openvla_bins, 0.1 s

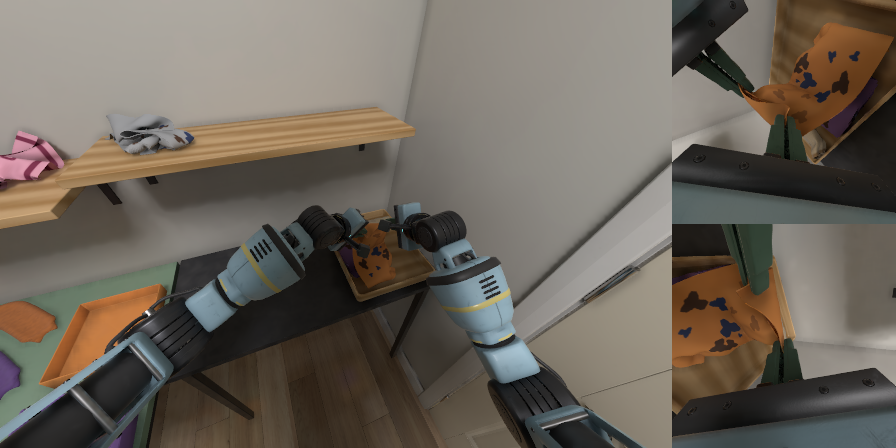R 158 -3 649, -24 -8 97, -15 -98 -12, 3. L 73 22 643, 53 7 85, -65 68 35, 3. Base. Head 0 42. Camera 597, 0 -74 -67

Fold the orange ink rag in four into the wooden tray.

126 123 131 130 128 128 9 125 124 131 128 128 128 9 128 128 128 128 128
